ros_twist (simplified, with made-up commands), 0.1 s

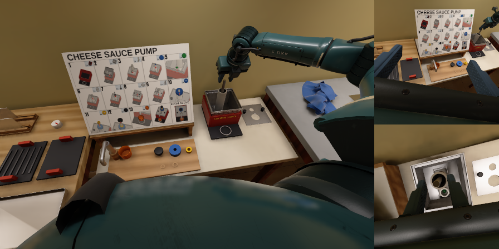R 550 -421 218, 36 -10 -93, -29 -96 -1, 36. L 291 295 532, 72 -56 -40, -63 -78 -6, 110. Base. Head -25 52. Camera 97 -32 641, 56 -26 -79, -42 -91 0

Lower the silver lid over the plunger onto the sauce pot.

right_twist: {linear: {x: -0.020, y: -0.042, z: 0.077}, angular: {x: 0.12, y: 0.06, z: -0.60}}
right_gripper: {position: 0.036}
left_twist: {linear: {x: 0.000, y: 0.000, z: 0.000}, angular: {x: 0.00, y: 0.00, z: 0.00}}
left_gripper: {position: 0.110}
cmd_vel: {linear: {x: 0.000, y: 0.000}, angular: {z: 0.00}}
head: {pan: 0.00, tilt: 0.00}
